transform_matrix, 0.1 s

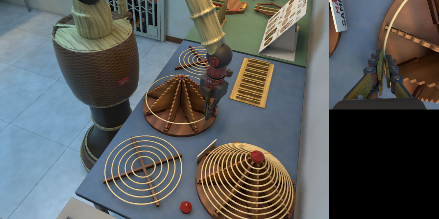R 609 126 80, 0 0 -100, -100 -3 0, 3. Base. Camera 987 -455 825, -50 46 -73, 67 74 0
matrix: 0.027 -1.000 -0.002 0.609 -1.000 -0.027 0.000 0.126 0.000 0.002 -1.000 0.080; gripper: 0.003
base: 0.000 0.000 0.000

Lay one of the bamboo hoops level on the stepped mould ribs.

matrix: 0.027 -1.000 -0.004 0.609 -1.000 -0.027 0.001 0.126 -0.001 0.004 -1.000 0.077; gripper: 0.000
